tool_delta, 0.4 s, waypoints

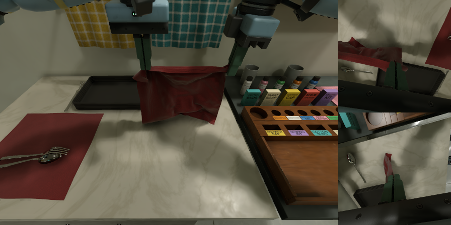R 157 181 335, -7 100 0, -1 0 -100, 2. L -57 164 332, 0 100 0, -100 0 0, 2. Base. Head 0 45. Camera 1206, 0 71 71, 100 0 0

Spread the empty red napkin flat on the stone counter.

R505548553499500500498 L548501554500500500498 B500500500
